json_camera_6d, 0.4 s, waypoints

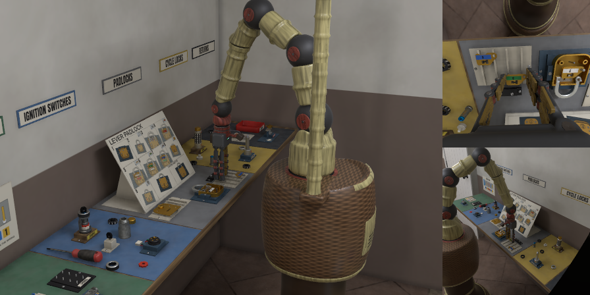R 5 103 2238, 1 94 33, -38 31 -87, 50. Base. Camera 892, 0 -94 -34
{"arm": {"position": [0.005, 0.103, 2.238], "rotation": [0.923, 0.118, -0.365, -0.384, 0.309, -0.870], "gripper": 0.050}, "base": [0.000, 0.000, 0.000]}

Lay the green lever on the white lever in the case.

{"arm": {"position": [-0.018, 0.107, 2.165], "rotation": [0.923, 0.116, -0.366, -0.384, 0.309, -0.870], "gripper": 0.044}, "base": [0.000, 0.000, 0.000]}
